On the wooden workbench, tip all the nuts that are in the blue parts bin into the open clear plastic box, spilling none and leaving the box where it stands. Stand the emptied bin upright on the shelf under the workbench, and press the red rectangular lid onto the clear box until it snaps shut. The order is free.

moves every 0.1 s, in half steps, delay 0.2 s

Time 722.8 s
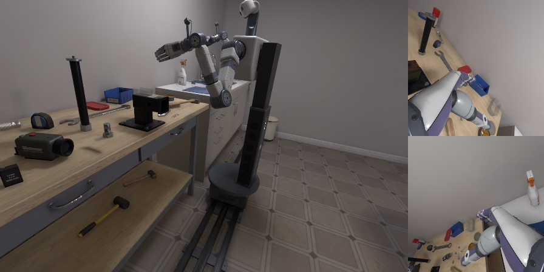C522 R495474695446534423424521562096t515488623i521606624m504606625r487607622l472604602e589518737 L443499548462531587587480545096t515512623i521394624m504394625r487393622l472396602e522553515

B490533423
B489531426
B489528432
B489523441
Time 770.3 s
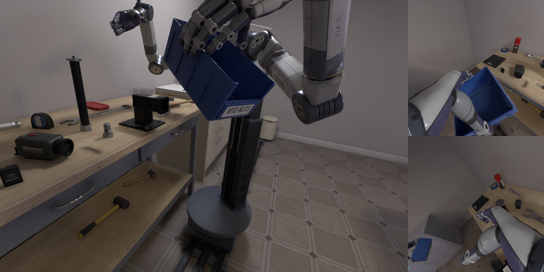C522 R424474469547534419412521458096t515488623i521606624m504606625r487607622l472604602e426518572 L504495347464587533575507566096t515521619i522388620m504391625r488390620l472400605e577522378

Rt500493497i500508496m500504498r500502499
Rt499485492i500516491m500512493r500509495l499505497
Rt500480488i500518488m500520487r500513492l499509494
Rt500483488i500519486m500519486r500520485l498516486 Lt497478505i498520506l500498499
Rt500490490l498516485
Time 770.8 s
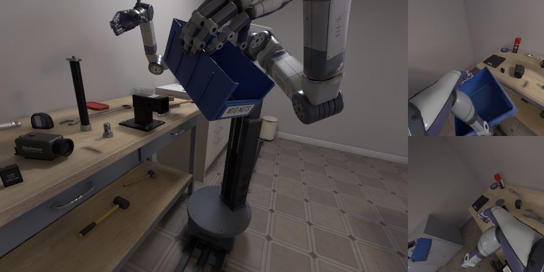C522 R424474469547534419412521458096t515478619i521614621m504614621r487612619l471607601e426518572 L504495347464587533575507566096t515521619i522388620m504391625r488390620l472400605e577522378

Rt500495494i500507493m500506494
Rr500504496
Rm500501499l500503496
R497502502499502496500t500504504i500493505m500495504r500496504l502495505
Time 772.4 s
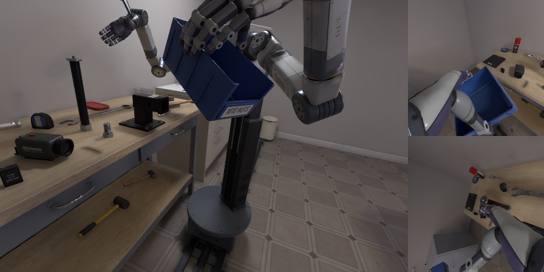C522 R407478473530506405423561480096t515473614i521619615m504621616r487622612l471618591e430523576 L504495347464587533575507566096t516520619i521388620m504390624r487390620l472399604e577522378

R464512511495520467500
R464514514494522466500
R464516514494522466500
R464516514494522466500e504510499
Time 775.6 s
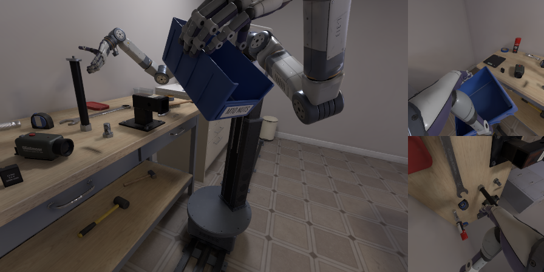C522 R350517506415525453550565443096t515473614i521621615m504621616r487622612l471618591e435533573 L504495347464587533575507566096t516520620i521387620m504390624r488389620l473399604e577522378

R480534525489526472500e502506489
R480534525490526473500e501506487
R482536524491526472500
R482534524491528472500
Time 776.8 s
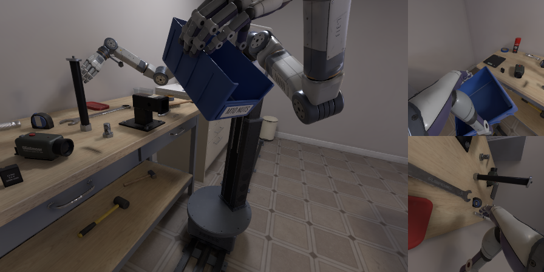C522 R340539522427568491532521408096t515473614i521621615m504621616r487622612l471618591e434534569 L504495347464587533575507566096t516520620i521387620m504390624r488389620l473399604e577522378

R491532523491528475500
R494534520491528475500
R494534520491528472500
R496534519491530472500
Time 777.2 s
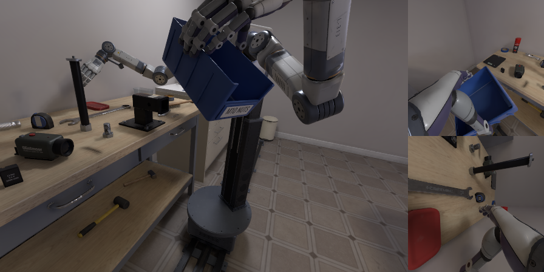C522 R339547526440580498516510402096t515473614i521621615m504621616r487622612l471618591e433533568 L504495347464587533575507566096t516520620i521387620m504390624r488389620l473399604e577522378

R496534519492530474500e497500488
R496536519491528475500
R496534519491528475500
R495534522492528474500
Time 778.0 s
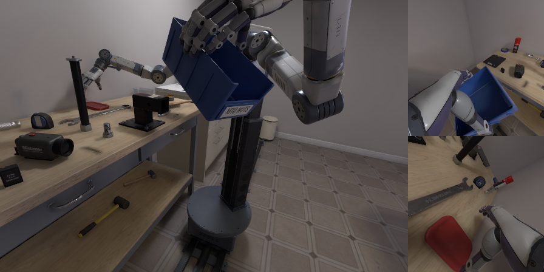C522 R339562535476597505476498403096t515473614i521621615m504621616r487622612l471618591e431531565 L504495347464587533575507566096t516520620i521387620m504390624r488389620l473399604e577522378

R498520511496516486500
R497512507497510492500
R499504503
hold
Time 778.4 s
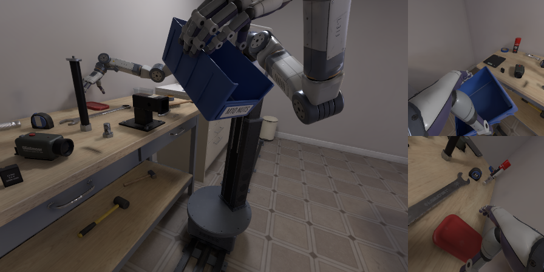C522 R339567537489599502463498407096t515473614i521621615m504621616r487622612l471618591e430529564 L504495347464587533575507566096t516520620i521387620m504390624r488389620l473399604e577522378

hold
hold
R498514501
R499530503
R499540503
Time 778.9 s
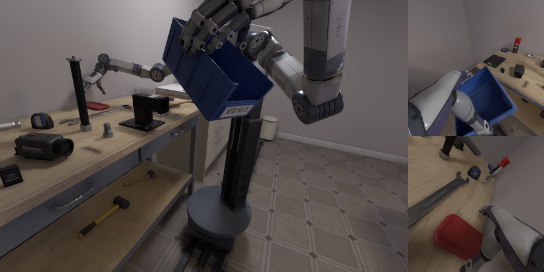C522 R339567538489599502462498408096t515473614i521621615m504621616r487622612l471618591e430529564 L504495347464587533575507566096t516520620i521387620m504390624r488389620l473399604e577522378

R497540502502500499500
R497540502
R497538502500502500500
R499538503
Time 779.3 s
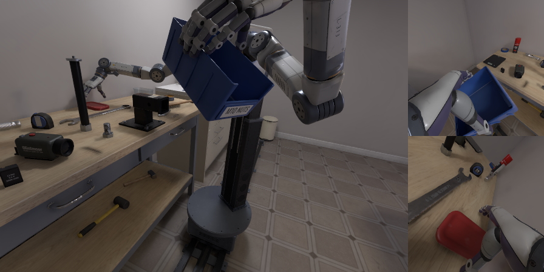C522 R338575538490599503462499408096t515473614i521621615m504621616r487622612l471618591e430529563 L504495347464587533575507566096t516520620i521387620m504390624r488389620l473399604e577522378

R499532503
R498520501
R500506500
hold
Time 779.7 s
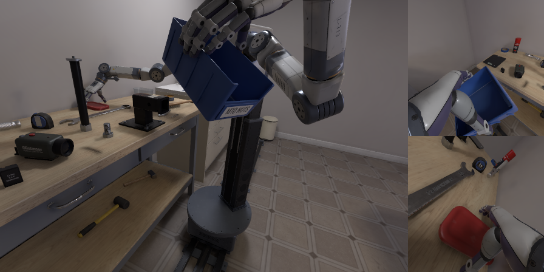C522 R338582539490599503461498408096t515473614i521621615m504621616r487622612l471618591e430529562 L504495347464587533575507566096t516520620i521387620m504390624r488389620l473399604e577522378

hold
hold
Rt500505504i500494504m500495504r500496503l501496504
hold
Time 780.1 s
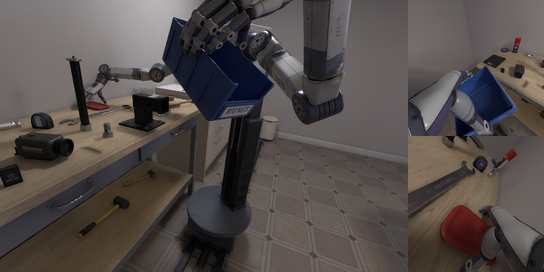C522 R338582538490599503461498408096t515473614i521621615m504621616r487622612l471618591e430529562 L504495347464587533575507566096t516520620i521387620m504390624r488389620l473399604e577522378

Ri500494504m500494504r500496503l500496504
R500500500i500495503m500494503r500495503l500495504
Rt501501500i500495503m500494503r500495503l500495504
Ri500495503m500495503r500496503l500495503
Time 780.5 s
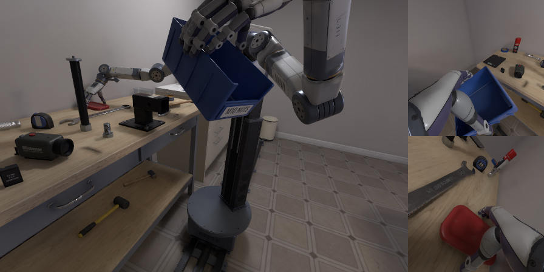C522 R338582539490599503461498408096t515478618i521614620m504614621r488617615l472613596e430529562 L504495347464587533575507566096t516520620i521387620m504390624r488389620l473399604e577522378

Rt500496497i500495503m500495503r500496503l500496503 Li499524506
Ri500495502m500495502r500496503l500496503
Ri500495503m500495502r500495503l500496503
Rt500499499i500496502m500495501r500494502l500495503
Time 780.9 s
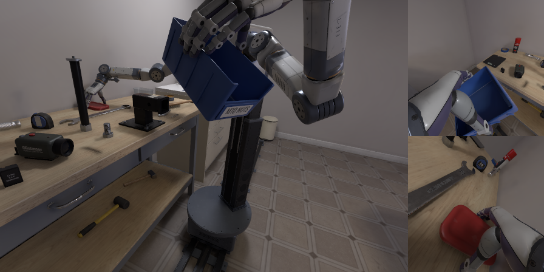C522 R338582539490599503461498408096t515476616i521608623m504608625r488611619l472607600e430529562 L504495347464587533575507566096t516520620i521387620m504390624r488390620l473399604e577522378

Rm500495500r500494501l500496503
Ri500502499m500495500r500495501
Rm500495500r500494500
Rm500495500r500494500l500496502
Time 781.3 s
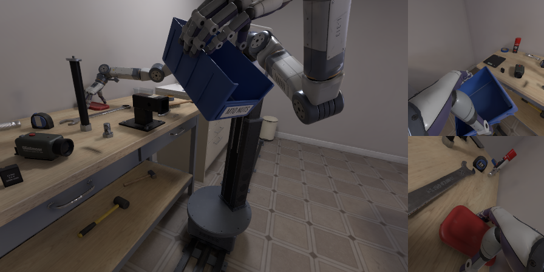C522 R338582538490599503461498408096t515475615i521605625m504602625r488604621l472601604e430529562 L504495347464587533575507566096t516520620i521388620m504390624r488390620l473399604e577522378

Rt500501501i501500500m500500501r500496500l500499501
Rt500506503i500496501m500500501
Rt500512505i500493502m500499500
Rt500514506i499492503m500496500
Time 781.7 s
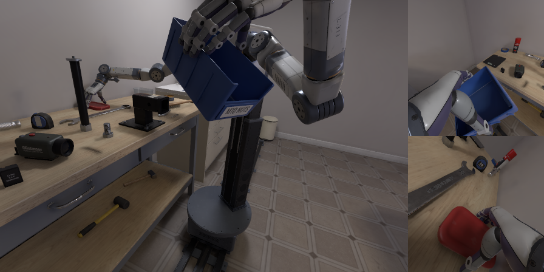C522 R338582538490599503461498408096t515476616i521606624m504599626r488599621l472598605e430529562 L504495347464587533575507566096t516520620i521388620m504390624r488390620l473399604e577522378

Rt500511504
hold
hold
Rt500504501i500496501m500497500
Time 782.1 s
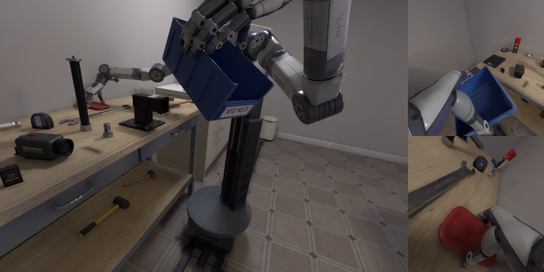C522 R338582539490599503461498408096t515486621i521601626m504598626r488599622l472599605e430529562 L504495347464587533575507566096t516520620i521388620m504390624r488390620l473399604e577522378

hold
Rt500504501
Ri500496501m500496500r500499500l500499500
Rt500508502i500493502m500495500
Rt500520504i500487503m500491500
Rt500522504i500485503m500490500
Rt500526504i500479502m500478498r500494501l500497502
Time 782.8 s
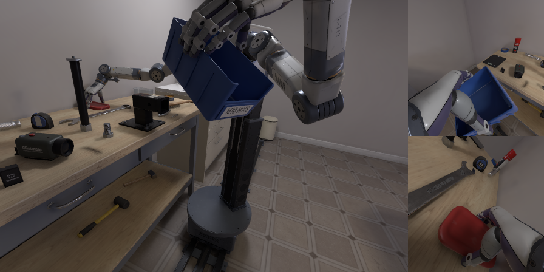C522 R338582539490599503461498408095t515489622i521600626m504597626r488599621l472598605e430529562 L504495347464587533575507566096t516520620i521388620m504390624r488390620l473399604e577522378

Rt500535504i500473500l500490504
hold
Rt500537504i500479500m500480498
Ri500482500m500482498
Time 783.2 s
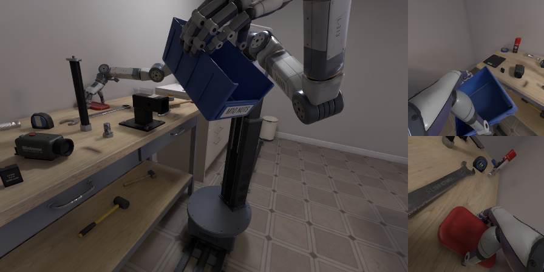C522 R338582538490599503461498408093t514487622i521594626m504595626r488596622l472590609e430529562 L504495347464587533575507566096t516520620i521388620m504390624r488390620l473399604e577522378

R501502502501500502500
R500500500502500503500
R502498499503500508500
R502496499504500509500t501537504
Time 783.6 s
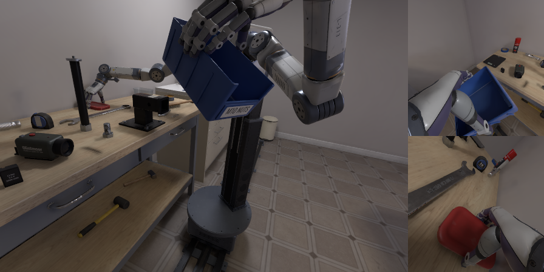C522 R338582538489599504461499408093t514487622i521594626m504595626r488596622l472588609e430530563 L504495347464587533575507566096t516520620i521388620m504390624r488390620l473399604e577522378

R503492501504500509500
R504488499503500508500
R508478502e513518506
R517460508498500497500e508508509
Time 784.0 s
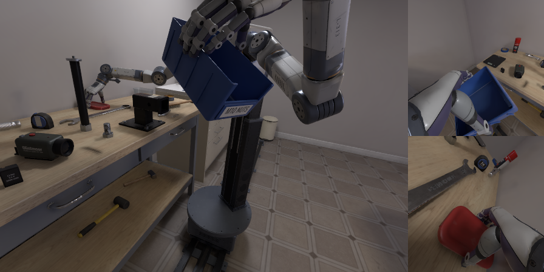C522 R338582539483598506461499408093t514487622i521595626m504595626r488596622l472588609e433535564 L504495347464587533575507566096t516520620i521388620m504390624r488390620l473399604e577522378

R530438524495496492500
R547418546493490490500t503538503i500479500m501482498
R559420561495480492500t503531500i500482498m501485498r500497500l500495500
R553434563497472492500t502519496i500483497m500488499l500489500
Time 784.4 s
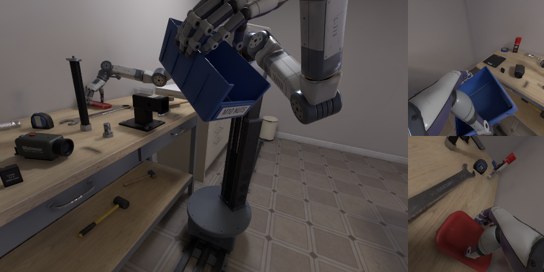C522 R343572542487599504464499407047t515519627i521581626m504580624r488593622l472588609e435535569 L504496346464587533575506566096t516520620i521388620m504390624r488390620l473399604e577522378

R537450550499472496500t502528487i500472493m500472497r500498500l500479500
R519474526t499503499i500498501m500498502r500497499l500496500
R508490509499494498500t498494502i500502502m500499502l500496500
R504496499t498488505i500504503m500499502r500496499l500495500
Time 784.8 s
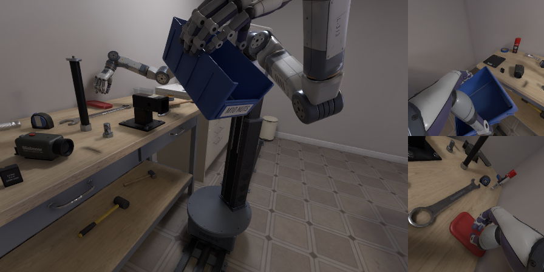C522 R351562552489599501479499402000t517545619i521557622m504559623r488590622l472571610e436534577 L504495347464587533575507566096t516520620i521388620m504390624r488390620l473399604e577522378

Rt499498502m500496501r500495500l500496500
Ri500496500m500495500r500495500l500495500
Rt500504500i500495500m500495500r500495500l500494500
Rt500505500m500494500r500495500
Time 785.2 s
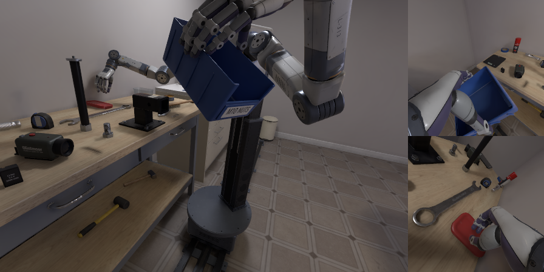C522 R352562552490599500480498402010t515535625i521561625m504560626r488585621l472569610e436533577 L504495347464587533575507566096t516520620i521388620m504390624r488390620l473399604e577522378

Rt500505500i500495500m500494500r500495500l500494500
Rt500505500i500495500m500494500r500495500l500493500
R497502499t500495500i500505500m500507500r499487501l500501500
R486508493497506499500t500480500i500518500m500515500r500495500l499514500
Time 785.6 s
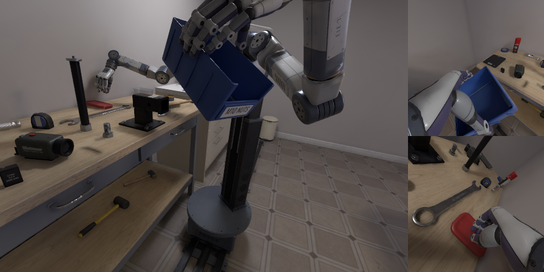C522 R352561552490599501480498402000t515541625i521555625m504553626r488579621l472561610e436533577 L504495347464587533575507566096t516520620i521388620m504390624r488390620l473399604e577522378

R472516483494514499500t500470500i500525500m500529500r500510500l501524500
R455524472492520498500t500462499i500535500m500531500r501522500l498529498
R448528467490522499500t501464498i500537497m500540498r500531499l500532491
R454526473493520500500t500465493i500539490m500538492r500533492l499532484
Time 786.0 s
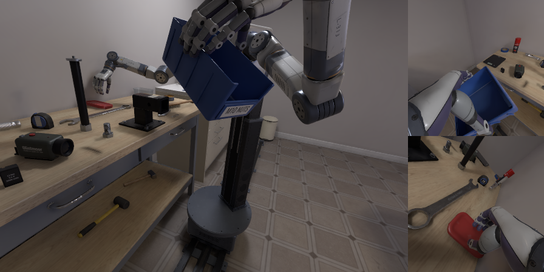C522 R347564549491600498472495404052t515513625i521581626m504580626r488584622l472584610e434532574 L504495347464587533575507566096t516520620i521388620m504390624r488390620l473399604e577522378

R468520480496514501500t501473490i500525490r500524492
R483508492498508501500t501483491i500514492m500513494l501512491
R493502497498504501500t498492494m500507496r500508496l501505495
R500500500t499497497l501504497
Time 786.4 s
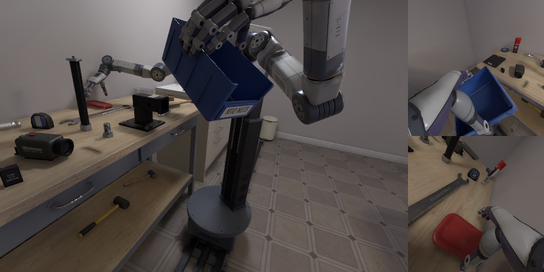C522 R340568544491599495462492408096t516476617i521618616m504617619r488616615l471614595e430528569 L504495347464587533575507566096t516520620i521388620m504390624r488390620l473399604e577522378

Rr500504498
hold
hold
R500500500
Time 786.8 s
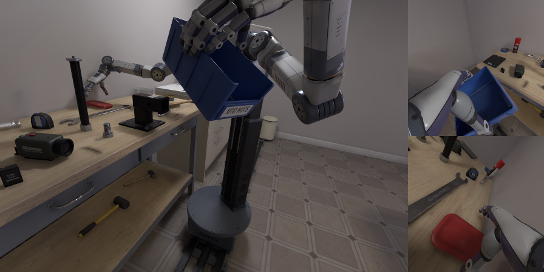C522 R339568544490599495461491408096t515474614i521620615m503621616r488622612l472617593e431529569 L504495347464587533575507566096t516520620i521388620m504390624r488390620l473399604e577522378

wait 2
R500516500
R498534501
R498544501
R498544501
R498542501
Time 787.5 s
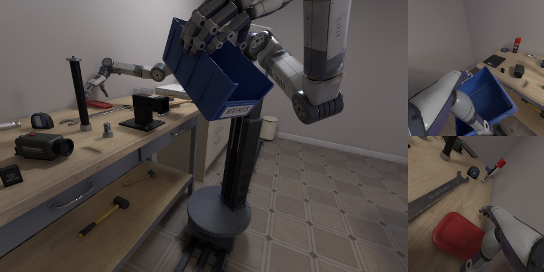C522 R339574544490599494461491408096t515474614i521620615m503621616r488622612l472617593e431529568 L504495347464587533575507566096t516520620i521388620m504390624r488390620l473399604e577522378

R498536501
R500520500500498500500
hold
hold
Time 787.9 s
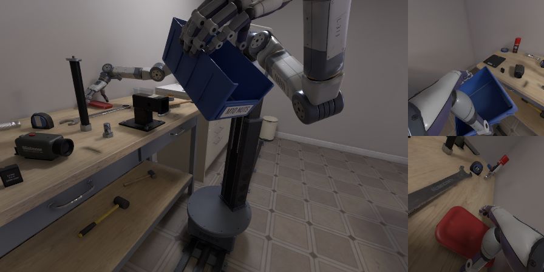C522 R339581544490599494462491408096t515474614i521620615m503621616r488622612l472617593e430528567 L504495347464587533575507566096t516520620i521388620m504390624r488390620l473399604e577522378

hold
Rt500504503i500495504m501495504r500495504l500495505
Rt500505503i500495503
Ri500495504m500495504r500494504l500495504
Ri500494503m500494503r500494504l500492506
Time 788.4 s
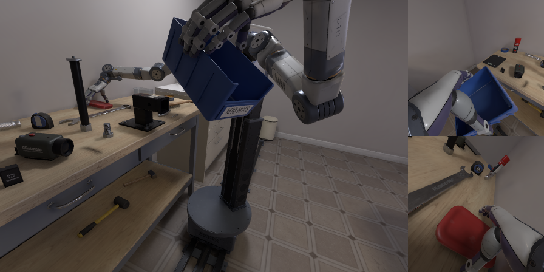C522 R339581544490599494462491408096t515476616i521617618m504618619r488618615l472612597e430528567 L504495347464587533575507566096t516520620i521388620m504390624r488390620l473399604e577522378

Ri500495503m500494503r500494503l500491506
Rt500501501i500494503m500494503r500494503
Rt500502502m500495503r500494503l500496502
Rt500503502i500496502m500495502r500495502l500496502
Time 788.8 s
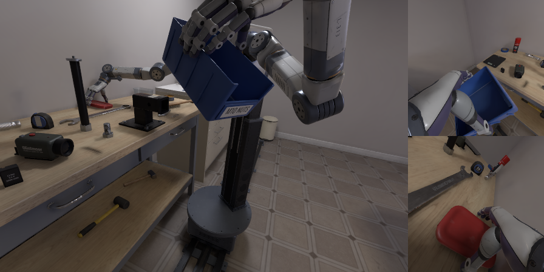C522 R339581544490599494462491408096t515479618i521611621m504611623r488611619l472602604e430528567 L504495347464587533575507566096t516520620i521388620m504390624r488390620l473399604e577522378

Rt500504502i500497502m500495501r500496501
Rt500506503i500497502m500495501r500496501l499502499
Ri500496502m500496501r500494500l500499501
Rt500504502i500496501m500494500r500494500
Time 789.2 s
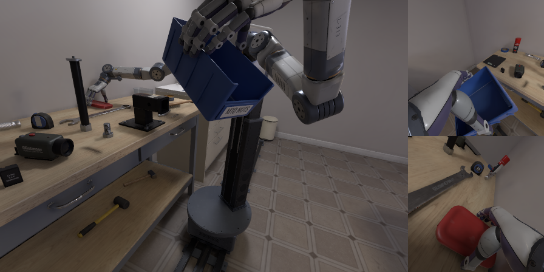C522 R339581544490599494462491408096t515484621i521607624m504605625r488605621l472599605e430528567 L504495347464587533575507566096t516520620i521388620m504390624r488390620l473399604e577522378

Rt500504502i500496501m500495500r500495500l500502499
Rt501499500i500495501m500495500r500495500l500499501
Ri500493500m500495500r500494500l500498501
Ri500494500m500499500r500499500
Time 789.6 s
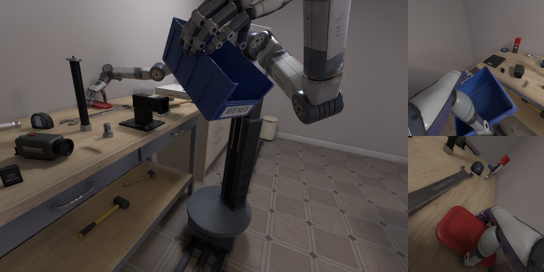C522 R339581544490599494462491408096t515486622i521602625m504599625r488599621l472600605e430528567 L504495347464587533575507566096t516520620i521388620m504390624r488390620l473399604e577522378

Rt500501500i500498500m500501500l500495502
Rt500510503m500499500r500498500l500498501
Rt500517504i500496501m500496500
Rt500521505i500491502m500494500r500497501
